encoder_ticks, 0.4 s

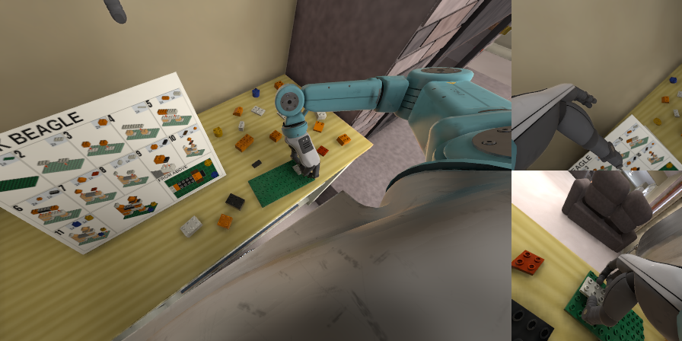R joints 66 61 -73 117 97 -103 -121, 321 -291 739, 0 0 -100, -100 4 0, 16, tips 18 25 107, 18 67 108, 7 44 66. L joints 133 5 -79 79 80 -98 73, 542 -31 1128, 0 0 -100, -100 0 0, 96, tips 15 12 123, 21 -106 124, 4 -106 125. Torso joints 184. Base. Camera 178 -34 1217, 40 -25 -88, -53 -85 0
2798,2740,1212,3378,3157,879,668,16,18,25,107,18,67,108,7,44,66,3558,2108,1145,2953,2957,933,2876,96,15,12,123,21,-106,124,4,-106,125,184,0,0,2048

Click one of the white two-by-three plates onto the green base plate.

2793,2742,1212,3380,3155,885,671,1,18,38,102,20,52,102,7,44,64,3558,2108,1145,2953,2957,933,2876,96,15,12,123,21,-106,124,4,-106,125,184,0,0,2048
